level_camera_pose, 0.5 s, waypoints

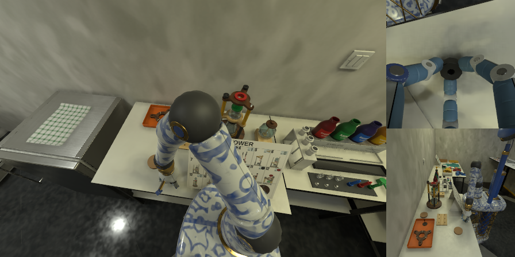R -109 754 232, 0 100 0, -62 0 78, 21, tips 0 -19 146, 17 10 146, -16 8 146. Base. Head 8 53. Camera 774, 0 80 60, 100 0 0
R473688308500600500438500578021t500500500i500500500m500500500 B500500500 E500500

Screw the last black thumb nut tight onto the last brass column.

R473674309500600500427500568007t500515492i479487487m521489487
